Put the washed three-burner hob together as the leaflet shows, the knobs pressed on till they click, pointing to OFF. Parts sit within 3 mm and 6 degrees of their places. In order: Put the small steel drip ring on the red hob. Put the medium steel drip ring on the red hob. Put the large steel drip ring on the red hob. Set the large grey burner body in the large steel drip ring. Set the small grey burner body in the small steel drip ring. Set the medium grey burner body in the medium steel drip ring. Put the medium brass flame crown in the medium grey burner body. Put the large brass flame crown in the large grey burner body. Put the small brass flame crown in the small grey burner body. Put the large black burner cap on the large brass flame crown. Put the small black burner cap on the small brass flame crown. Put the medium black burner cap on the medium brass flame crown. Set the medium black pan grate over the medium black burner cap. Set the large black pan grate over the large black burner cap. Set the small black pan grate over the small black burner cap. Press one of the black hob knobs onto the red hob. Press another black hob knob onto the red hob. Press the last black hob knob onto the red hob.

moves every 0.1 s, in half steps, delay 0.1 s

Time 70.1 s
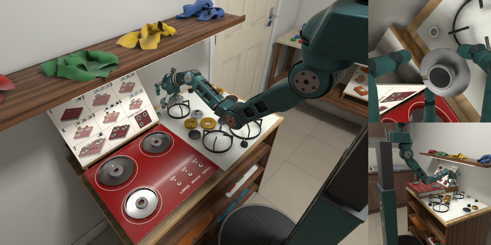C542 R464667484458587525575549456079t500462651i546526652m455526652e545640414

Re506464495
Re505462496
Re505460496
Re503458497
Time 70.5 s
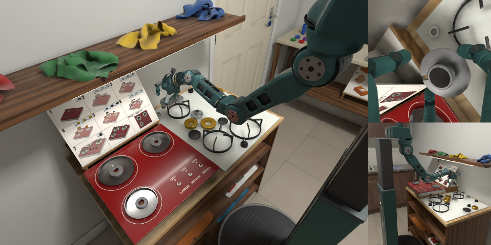C542 R464667484458587525575549456079t500462651i546526652m455526652e546632413

Re503458497
Re502458499
Re500456500
Re498458501
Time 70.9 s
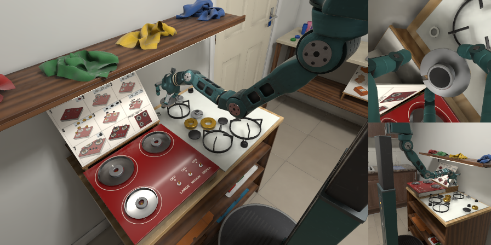C542 R464667483458587525575549456079t500462651i546526652m455526652e546624412

Re500464503
Re500470503
R500496500e500472503
Re498476504
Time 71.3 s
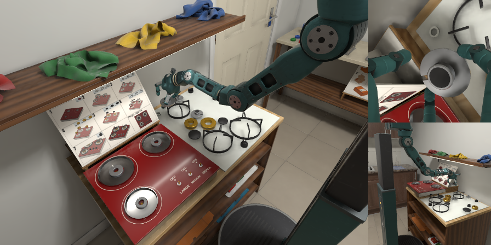C542 R464667483458587525575549456079t500462651i546526652m455526652e546617413

Re498480504
hold
Re500486503
hold
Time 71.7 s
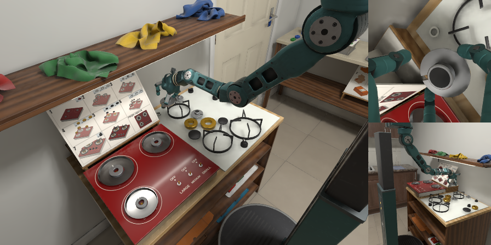C542 R464667483458587525575549456079t500462651i546526652m455526652e545614413

hold
hold
hold
hold
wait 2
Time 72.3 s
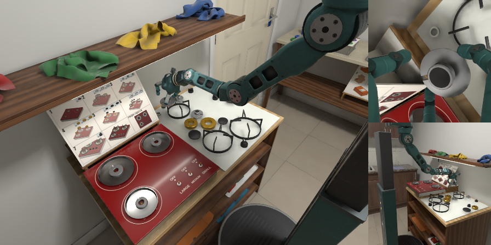C542 R464667483458587525575549456079t500462651i546526652m455526652e545613413

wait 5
R499484498498498501500
R495468497
R493450488501496502500
R494444471500494500500
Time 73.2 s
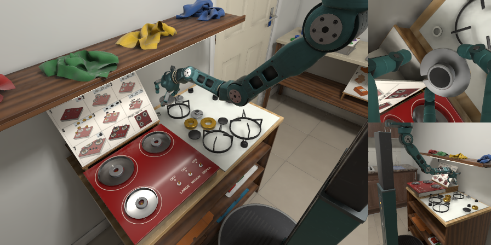C542 R463661483457587524576549457079t500462651i546526652m455526652e546614412

R500448443500492500500
R503460417499492498500
R508484397499490498500
R511502395500490500500
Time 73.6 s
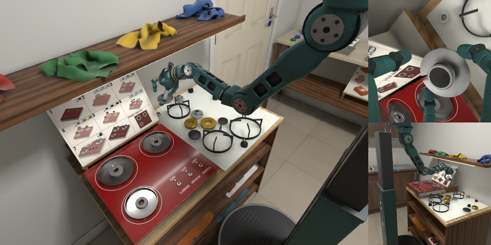C542 R464653467456587522578549461079t500462651i546526652m455526652e550620403

R514516395500490500500
R517520398499488498500
R518522397499488498500
R521522397500486500500
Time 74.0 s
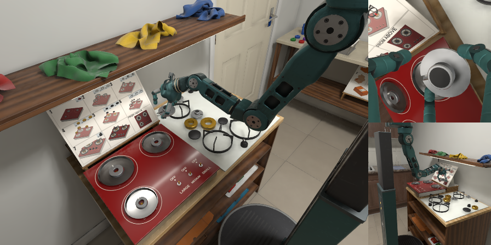C542 R467657446455588518581548468079t500462651i546526652m455526652e560626390

R520518395498486501500
R517516395498484501500
R511516395499484498500
R507516396499482498500
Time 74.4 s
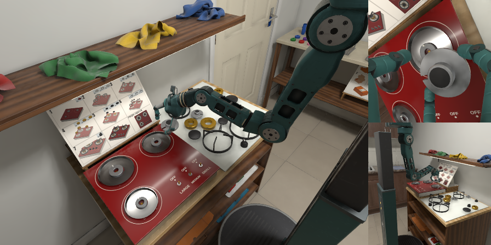C542 R470661424453587513584549476079t500462651i546526652m455526652e570629381

R497518396500480500500
R490520397498480501500
R484524399498480501500
R482530403498478501500
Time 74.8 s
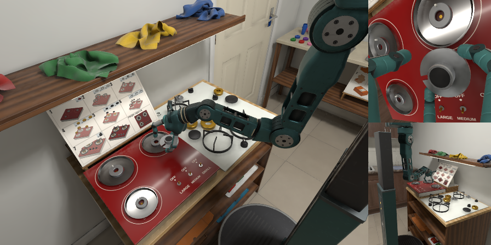C542 R468666399451587506587549490079t500462651i546526652m455526652e575630377

R485540416500482500500
R492546437500486500500
R496546464
R498540486
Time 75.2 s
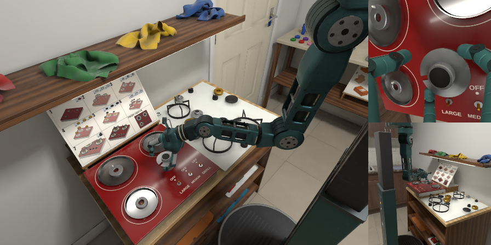C542 R467675388451587502587549497079t500462651i546526652m455526652e575630376

R500522497498498501500
R500508500
hold
hold
